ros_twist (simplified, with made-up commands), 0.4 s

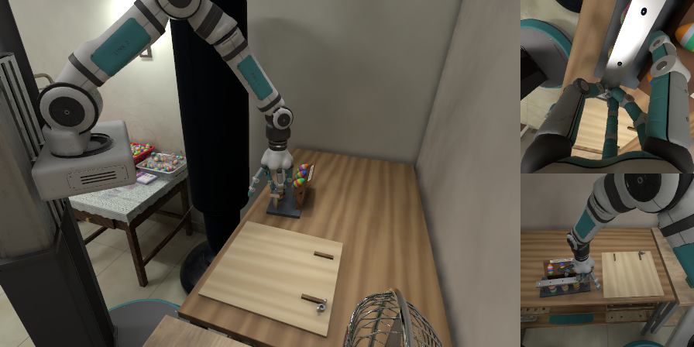R 590 -52 103, 0 0 -100, 29 -96 0, 13, tips 0 -14 146, 89 -29 145, 14 5 146, 2 16 145, -89 -29 145. Camera 169 -810 612, 38 80 -46, 90 -43 1

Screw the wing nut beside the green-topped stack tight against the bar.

twist: {linear: {x: 0.000, y: 0.000, z: 0.000}, angular: {x: 0.00, y: 0.00, z: 0.00}}
gripper: {position: 0.025}
thumb: {thumb_x: 0.000, thumb_y: -0.021, thumb_z: 0.001}
index: {index_x: 0.020, index_y: -0.006, index_z: -0.009}
middle: {middle_x: 0.011, middle_y: 0.022, middle_z: 0.001}
ring: {ring_x: -0.020, ring_y: 0.016, ring_z: 0.002}
little: {little_x: -0.018, little_y: -0.006, little_z: -0.010}
